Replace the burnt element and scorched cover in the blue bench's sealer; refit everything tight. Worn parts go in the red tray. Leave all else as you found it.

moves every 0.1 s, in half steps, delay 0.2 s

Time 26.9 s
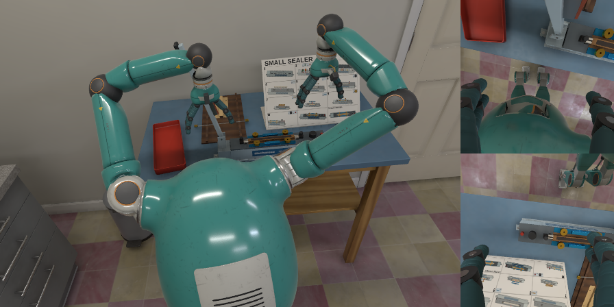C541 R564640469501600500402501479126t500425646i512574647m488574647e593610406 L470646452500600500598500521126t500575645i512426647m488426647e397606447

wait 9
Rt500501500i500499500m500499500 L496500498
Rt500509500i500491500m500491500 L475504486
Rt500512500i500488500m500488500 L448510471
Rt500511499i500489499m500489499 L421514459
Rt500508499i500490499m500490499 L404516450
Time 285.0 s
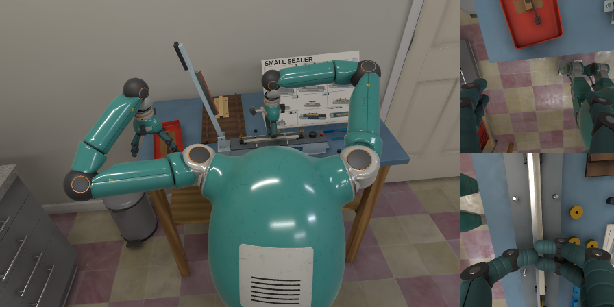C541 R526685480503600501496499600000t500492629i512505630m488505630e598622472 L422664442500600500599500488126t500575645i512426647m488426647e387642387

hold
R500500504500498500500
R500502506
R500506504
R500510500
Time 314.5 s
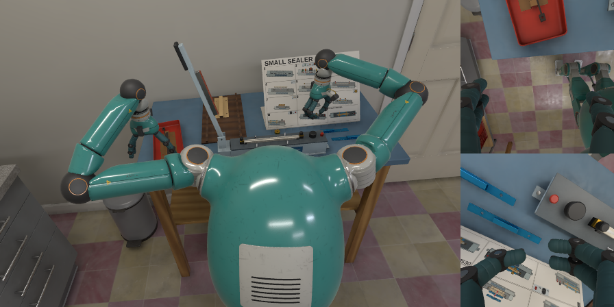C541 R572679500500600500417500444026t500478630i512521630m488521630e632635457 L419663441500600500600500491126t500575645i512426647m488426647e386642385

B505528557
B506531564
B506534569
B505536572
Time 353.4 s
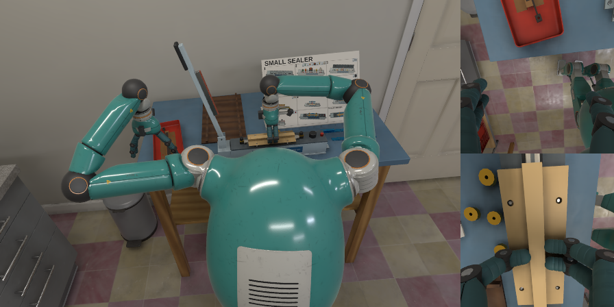C541 R524690481504600502505502400014t500484629i512515631m488516630e597641476 L421664441500600500599500488126t500575645i512426647m488426647e386642386

R500510500
R500510500
R500510500
R500500500
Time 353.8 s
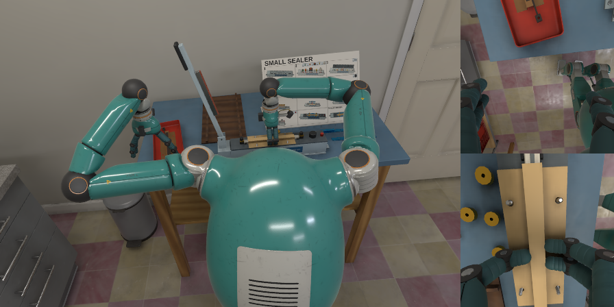C541 R524692481504600502505502400014t500485629i512515631m488516630e597642476 L421664441500600500599500488126t500575645i512426647m488426647e386642386

hold
hold
hold
hold
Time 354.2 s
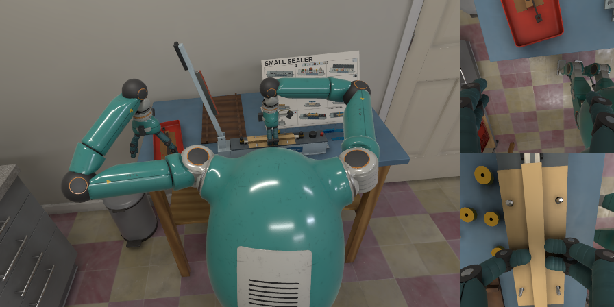C541 R524692481504600502505502400014t500484629i512515631m488516630e597642476 L421664441500600500599500488126t500575645i512426647m488426647e386642386

hold
Rt500503498i500498499
Rt500501500i500499500m500499500
Rt500499500i500501500m500501500
Rt500498500i500502500m500502500
Rt500497500i500504500m500504500
Rt500497500i500504500m500504500
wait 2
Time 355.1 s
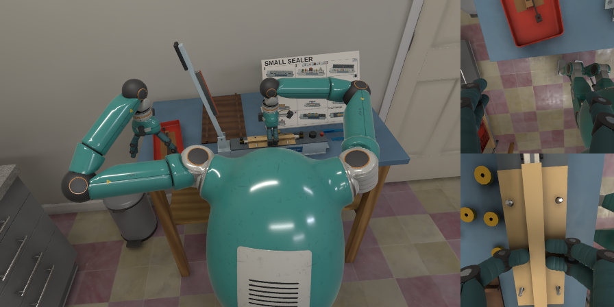C541 R524692481504600502505502400018t500482629i512517631m488517630e597642476 L421664441500600500599500488126t500575645i512426647m488426647e386642386

R500498500i500502500
R500480500m500501500
R504460502t500499500i500501500m500500501
R518446507
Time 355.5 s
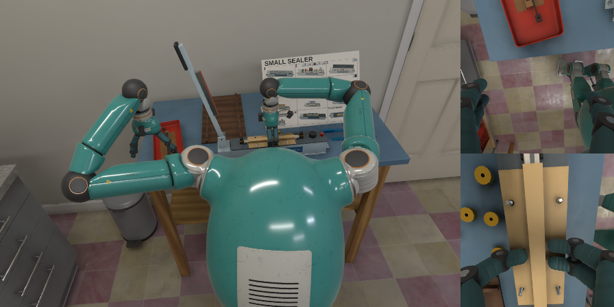C541 R524691481504600502505502400023t500480629i512520631m488520630e597642476 L421664441500600500599500488126t500575645i512426647m488426647e386642386

R537444514498500502500t500503500i500496500m500497500e533466482
R566460528t500505501i500495500m500495500e560476474
R589480540498500502500t500504500i500495500m500495500e574492469
R603494545496500502500t500500499i500499499m500499499e580502465
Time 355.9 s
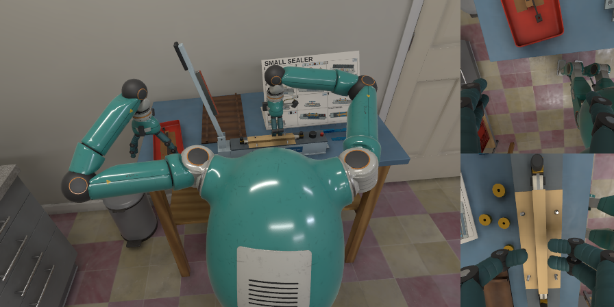C541 R528682482504600501505501400023t500480629i512520631m488520631e600637474 L421664441500600500599500488126t500575645i512426647m488426647e386642386

R607498547496500500500t500500499i500498500m500498500e577492457
R607500547496500500500i500498499m500499499e573498455
R607500545496500502500t500502499i500497499m500497499e565508458
R607500545t500500501i500499500m500499500e554510462
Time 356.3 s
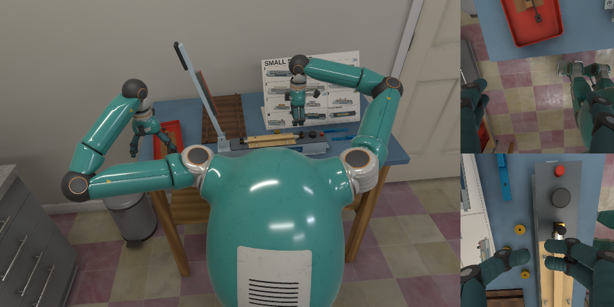C541 R552679493502600498505498400015t500483629i512516631m488516630e617635466 L421664441500600500599500488126t500575645i512426647m488426647e386641386

R607502547498500500500t500502500i500499500m500498500e546510465
R599512543498500500500t500500501m500500501e536512472
R587524538498500502500i500500501
R564550528
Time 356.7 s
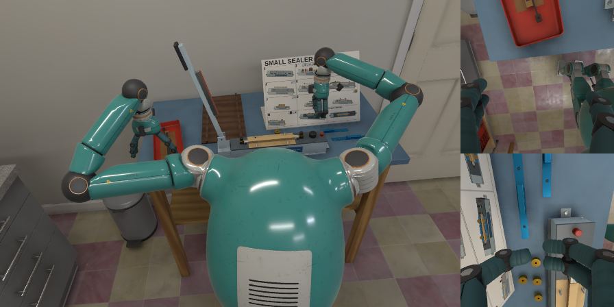C541 R573679501501600496505496400013t500484629i512514630m488514630e629637457 L421664441500600500599500488126t500575645i512426647m488426647e386642386

R539574517
R519574509500500498500
R504560504
R498536500
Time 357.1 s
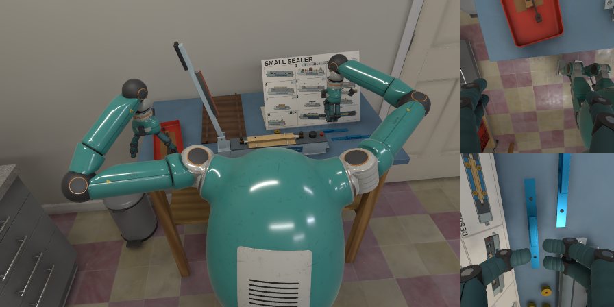C541 R588691507500600494505494400013t500484629i512514631m488514631e635643453 L421664441500600500599500488126t500575645i512426647m488426647e386642386

hold
hold
hold
R500520502
R500538504
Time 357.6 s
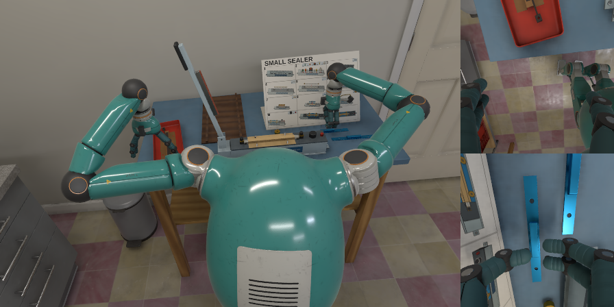C541 R588698507500600494505494400013t500484629i512514631m488514631e636647453 L421664441500600500599500488126t500575645i512426647m488426647e386642386

R500538502
R500524500e502500498
R500516500e502500498
R500512500
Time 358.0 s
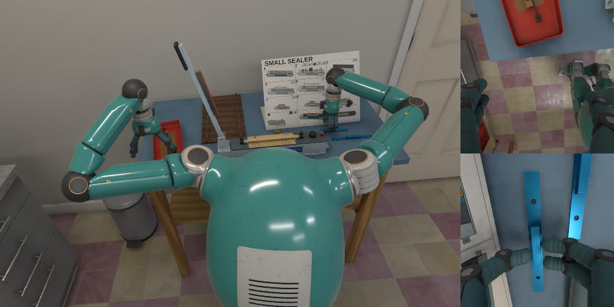C541 R588703508500600494505494400013t500484629i512514631m488514631e636649454 L421664441500600500599500488126t500575645i512426647m488426647e386642386

R500510500
R500502500
Rt500504500i500495500m500496500
Rt500505500m500495500
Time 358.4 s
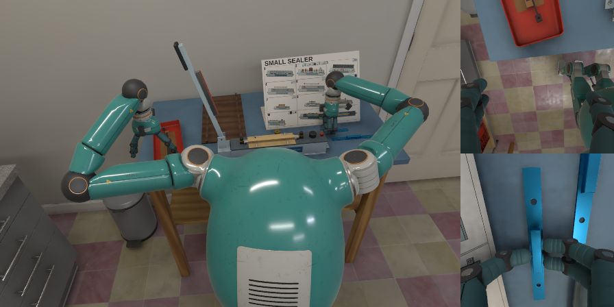C541 R588706508500600494505494400013t500484629i512514631m488514631e636649453 L421664441500600500599500488126t500575645i512426647m488426647e386642386

Rt500505500i500494500m500495500
Rt500500499i500499499m500499499
Rt500502498i500497498m500498498
Rt500504496i500496496m500497497
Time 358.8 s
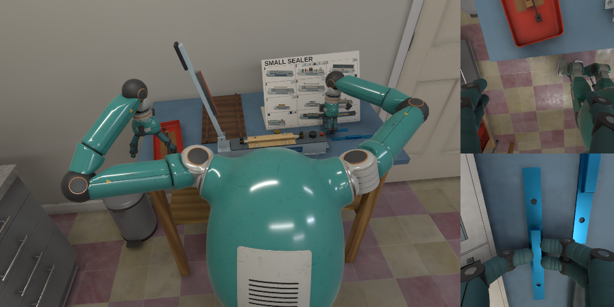C541 R588706508500600494505494400007t500487630i512511632m488511632e636649453 L421664441500600500599500488126t500575645i512426647m488426647e386642386

Rt500504497i500496497m500497498
Rt500503499i500497499m500498500
Rt500503499m500498500
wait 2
R500490500
R496474498
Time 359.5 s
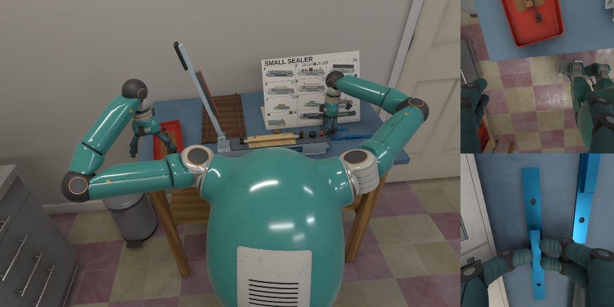C541 R588706508500600494505494400006t500487629i512510630m488510630e636649453 L421664441500600500599500488126t500575645i512426647m488426647e386642386

R475452492t500504498i500497499m500498499
R449440483
R418444473t500505497i500496498m500496498
R396456467e454476535
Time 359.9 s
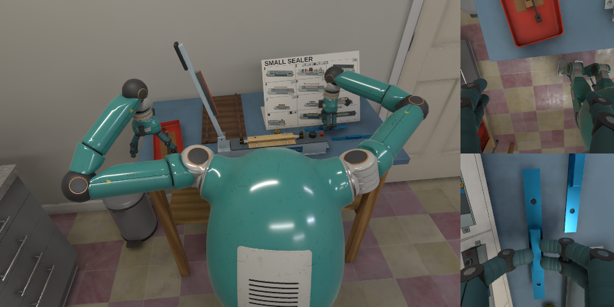C541 R584699507500600494505494400006t500487629i512510631m488510631e635647454 L421664441500600500599500488126t500575645i512426647m488426647e386642386

R383464462e445476542
R383466462498500500500e435476544
R385466462
R383468462
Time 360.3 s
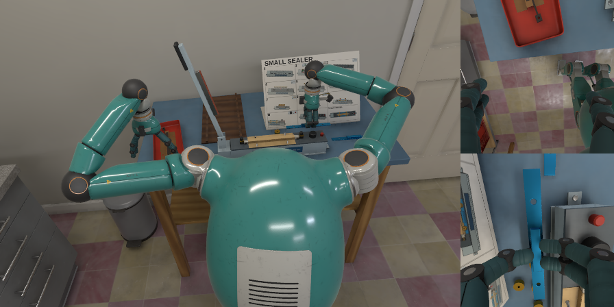C541 R562690499501600495505495400006t500487629i512510631m488510631e626642461 L421664441500600500599500488126t500575645i512426647m488426647e386642386

R383468462
R387470463e412474532
R406486468e425480523
R430506477e445492516
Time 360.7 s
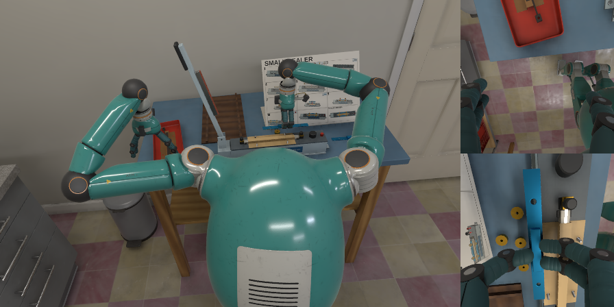C541 R537682491501600494505494400006t500487629i512510631m488510631e609638471 L421664441500600500599500488126t500575645i512426647m488426647e386642386

R461520489e471504510
R486526497e492516507
R498518498e502510502
Re502502500
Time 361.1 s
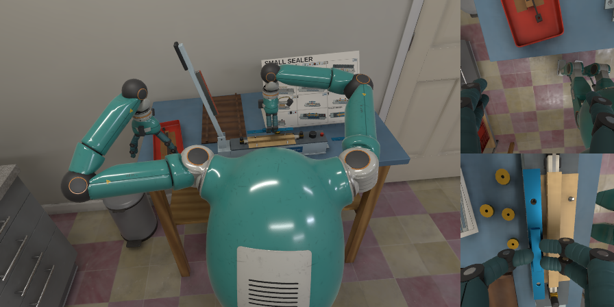C541 R524684487500600495505495400006t500487629i512510631m488510631e597635475 L421664441500600500599500488126t500575645i512426647m488426647e386642386

hold
hold
hold
R502500500502502496500
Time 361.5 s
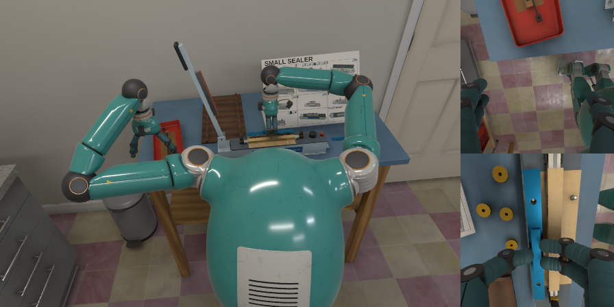C541 R524686487500600494505494400006t500487629i512510631m488510631e597637475 L421664441500600500599500488126t500575645i512426647m488426647e386642386

R502502500504502494500
R500504500
R500508500
R500510500
R500512500
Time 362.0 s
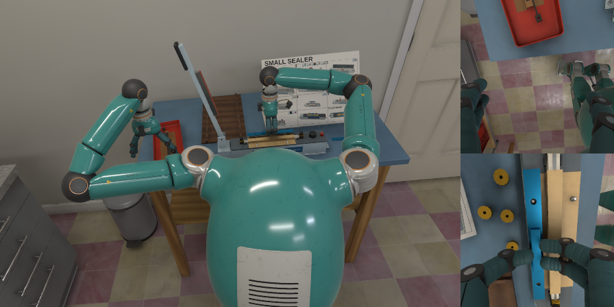C541 R524686487503600496504496400006t500487629i512510631m488510631e596636475 L421664441500600500599500488126t500575645i512426647m488426647e386642386

R500510500
R500510500
R500510500
R500510500
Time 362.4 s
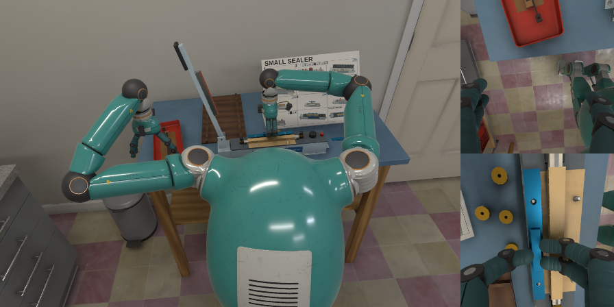C541 R524688487503600496504496400006t500487629i512510631m488510631e596638475 L421664441500600500599500488126t500575645i512426647m488426647e386642386

hold
R500500500
hold
hold
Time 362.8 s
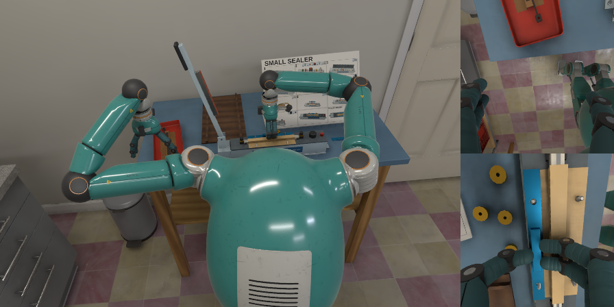C541 R524690487503600496504496400006t500487629i512510631m488510631e596638476 L421664441500600500599500488126t500575645i512426647m488426647e386642386

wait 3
Rt500504498m500497499
Rt500502499i500499499m500499499
Rt500499500i500501500m500501500
Rt500498500i500502500m500502500
Rt500496500i500504500m500504500
Rt500497500
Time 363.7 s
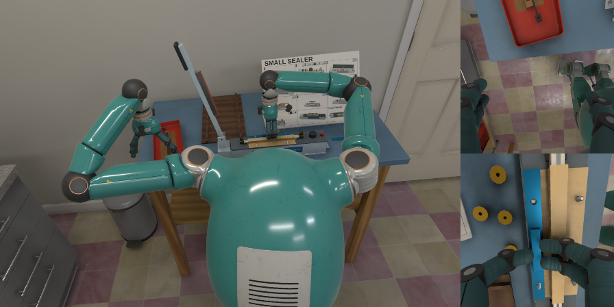C541 R524690487503600496504496400006t500487629i512511631m488511630e596638476 L421664441500600500599500488126t500575645i512426647m488426647e386642386

hold
Ri500502501
R500498498i500502501m500502501
R502478498
R506452500
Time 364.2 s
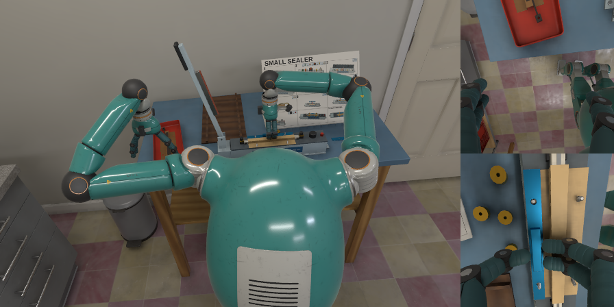C541 R524690487503600496504496400013t500484629i512514631m488514630e596638476 L421664441500600500599500488126t500575645i512426647m488426647e386642386

R524438502i500501500
R548436505502500500500t500501500i500500499m500499500
R585456506e572482469
R611480509504500502500e597494457
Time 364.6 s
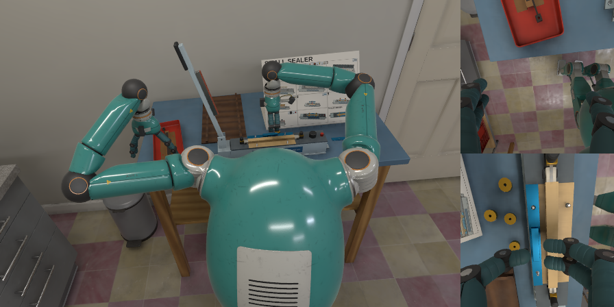C541 R528680487503600496504496400014t500483629i512515631m488515631e597635474 L421664441500600500599500488126t500575645i512426647m488426647e386642386

R623496510504500502500e607508449
R627500509504500500500e604512441
R627500509504500500500e596514435
R627500509504500500500e589512428
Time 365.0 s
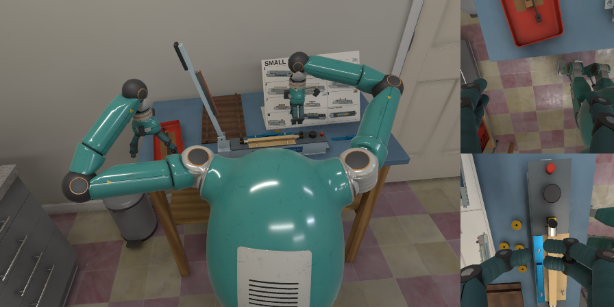C541 R551675489502600499504499400013t500484629i512515630m488514631e616633465 L421664441500600500599500488126t500575645i512426647m488426647e386642386

R629500509504500500500e581512422
R627500509504500502500e571508419
R625500510504500502500
R625500512506502500500
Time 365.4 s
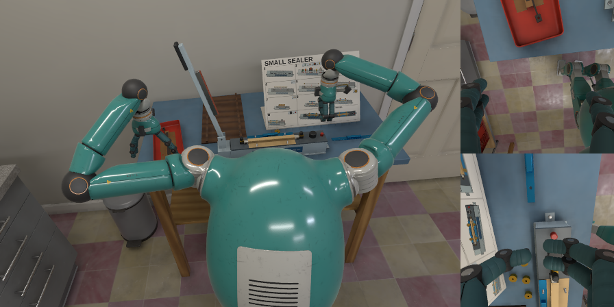C541 R579675491501600502504502400013t500484629i512515630m488514631e636636450 L421664441500600500599500488126t500575645i512426647m488426647e386642386

R615512510
R601530509504500500500
R569562505
R538588503
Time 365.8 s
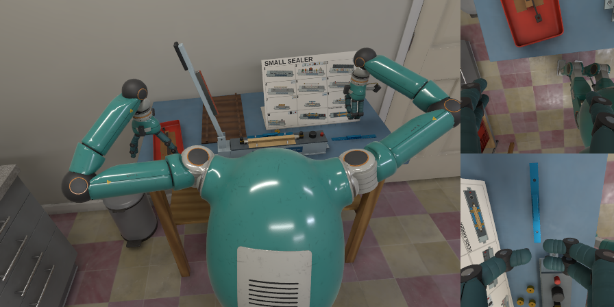C541 R605677493500600505503505400013t500484629i512515630m488514631e647638433 L421664441500600500599500488126t500575645i512426647m488426647e386642386

R516588501
R504572502
R500542500502502500500
hold
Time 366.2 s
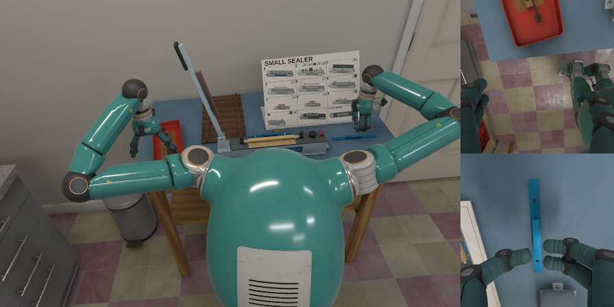C541 R613694494500600505504505400013t500484629i512515630m488514631e651642426 L421664441500600500599500488126t500575645i512426647m488426647e386642386

R500500500
hold
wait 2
R500518504e498500504
R501536508e498504506
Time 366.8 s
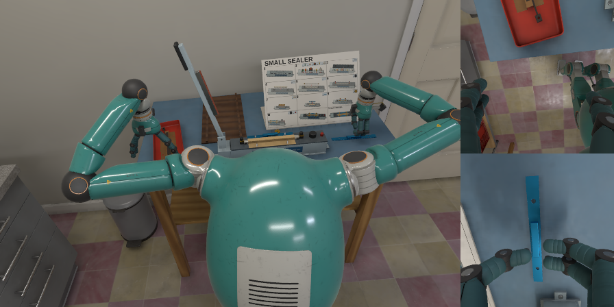C541 R613698494500600506503506400013t500484629i512515630m488514631e652643425 L421664441500600500599500488126t500575645i512426647m488426647e386642386

R500536506
R500524502
R500516500
R498514500
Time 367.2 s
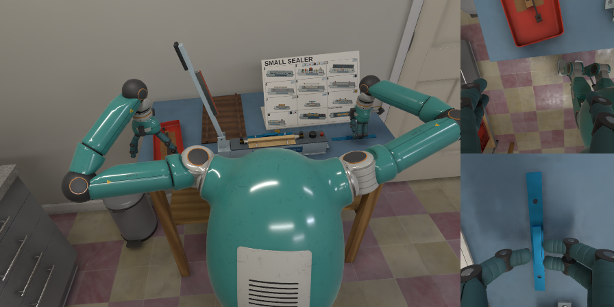C541 R613703495500600506503506400013t500484629i512515630m488514631e651644426 L421664441500600500599500488126t500575645i512426647m488426647e386642386

R498510500
hold
hold
Rt500504500i500496500m500495500
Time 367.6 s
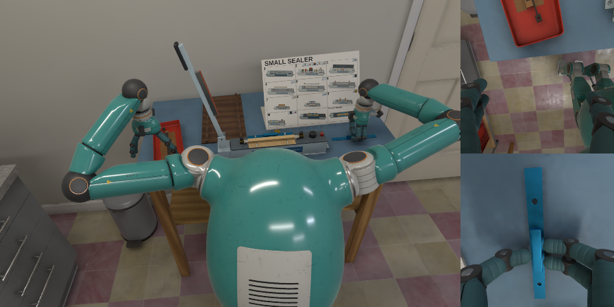C541 R612706495500600506503506400013t500484629i512515630m488514631e651645426 L421664441500600500599500488126t500575645i512426647m488426647e386642386

Rt500505500i500495500
Rm500495500
Rt500499500i500498500m500500499
Rt500501498i500499499m500498498
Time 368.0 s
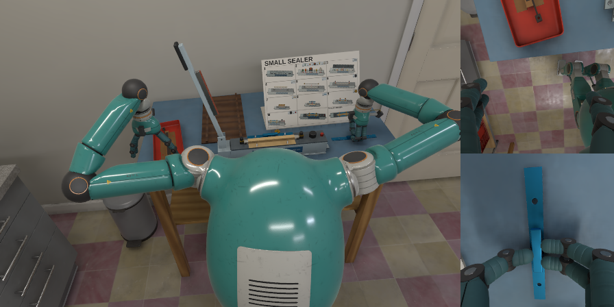C541 R612706495500600506503506400008t500487630i512512631m488512631e651645426 L421664441500600500599500488126t500575645i512426647m488426647e386642386

Rt500503498i500498499m500497498
Rt500503498
Ri500498499
Rt500503499m500497499
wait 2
R500488500
R500472500
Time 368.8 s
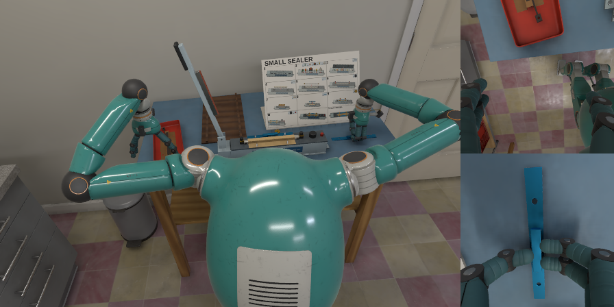C541 R612706495500600506503506400006t500487629i512511630m488511631e651645426 L421664441500600500599500488126t500575645i512426647m488426647e386642386

R500442500
R498418498t500504498i500497499m500496499
R484408495
R465412492
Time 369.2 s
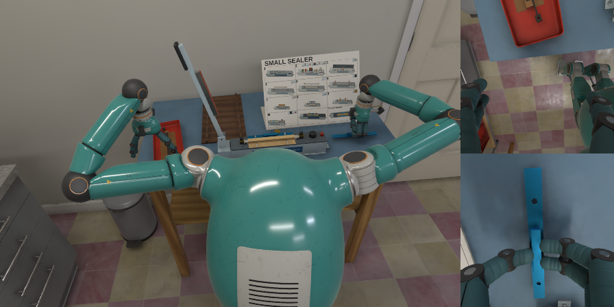C541 R612700495500600506503506400006t500487629i512511630m488511631e651643426 L421664441500600500599500488126t500575645i512426647m488426647e386642386

R437438484498498500500e484482529
R408464478e479484540
R390484473t500505497i500496498m500495498e471490552
R382494472e466494560
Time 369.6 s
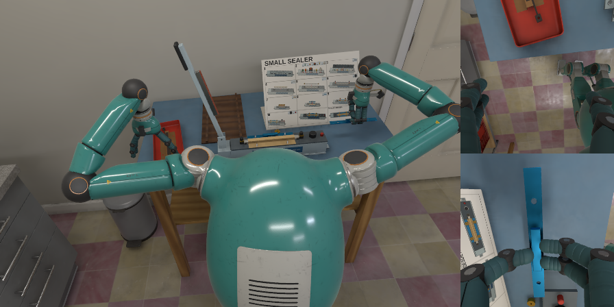C541 R605682493500600506503506400006t500487630i512511631m488510631e649639430 L421664441500600500599500488126t500575645i512426647m488426647e386642386

R380498472e456492567
R380498472
R380498470498498500500
R380496470
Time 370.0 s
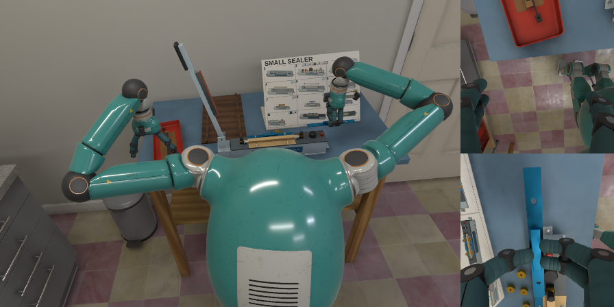C541 R580680487500600506504506400006t500487630i512510631m488510631e641637443 L421664441500600500599500488126t500575645i512426647m488426647e386642386

R382498472e418482570
R382498472e410480564
R382498470e402482559
R384500472e397484551
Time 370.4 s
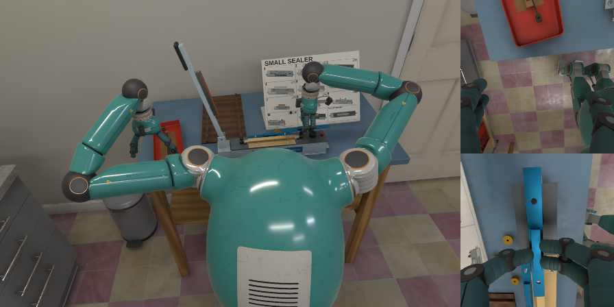C541 R554679481500600506505506400006t500487630i512510631m488510631e626635459 L421664441500600500599500488126t500575645i512426647m488426647e386642386

R402512479e410490538
R429524483e434502527
R461530491e465512516
R488528497e488510507
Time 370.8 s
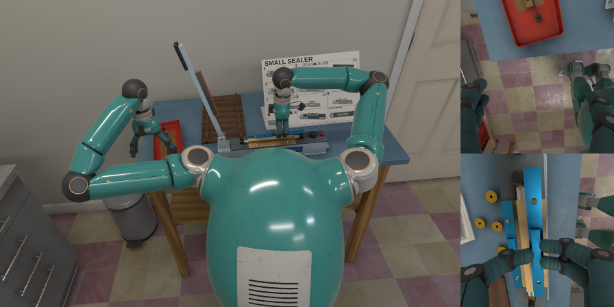C541 R532679476500600506505506400006t500487630i512510631m488510631e604631471 L421664441500600500599500488126t500575645i512426647m488426647e386642386

R500518500500498500500e500506502
Re502508502
R500500500
hold
